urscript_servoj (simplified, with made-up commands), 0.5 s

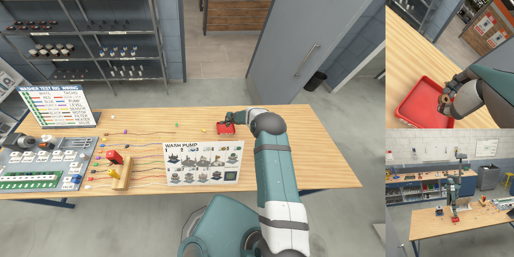R joints -30 70 73 0 0, 646 362 70, 0 0 -100, 86 51 0, 21, tips 16 26 125, 24 61 125, 7 62 125. Torso joints 825. Base. Head 35 56. Camera -2 214 915, 46 32 -83, 57 -82 0
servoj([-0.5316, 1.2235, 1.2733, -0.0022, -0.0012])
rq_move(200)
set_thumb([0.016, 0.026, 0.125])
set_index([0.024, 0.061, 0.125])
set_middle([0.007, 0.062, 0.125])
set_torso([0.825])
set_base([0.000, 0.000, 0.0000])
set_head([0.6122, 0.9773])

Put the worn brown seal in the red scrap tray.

servoj([-0.5314, 1.3040, 1.2163, -0.0259, -0.0013])
rq_move(240)
set_thumb([0.016, 0.034, 0.123])
set_index([0.023, 0.059, 0.124])
set_middle([0.006, 0.057, 0.124])
set_base([0.000, 0.000, 0.0001])
set_head([0.6106, 0.9760])
